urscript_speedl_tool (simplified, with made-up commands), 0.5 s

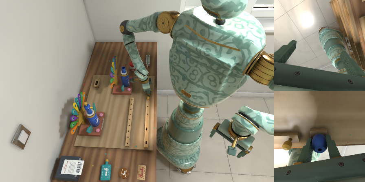R 29 1082 811, 21 98 2, -13 0 99, 32. L 321 740 270, 0 100 0, -70 0 71, 110. Base. Camera 1126, -4 80 60, 100 5 0

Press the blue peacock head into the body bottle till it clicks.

right: speedl(in_tool([-0.009, 0.003, -0.061, 0.00, 0.00, 0.00]), a=5)
right: rq_move(208)
left: speedl(in_tool([0.000, 0.000, 0.000, 0.00, 0.00, 0.00]), a=5)
left: rq_move(0)
set_base([0.000, 0.000, 0.000])
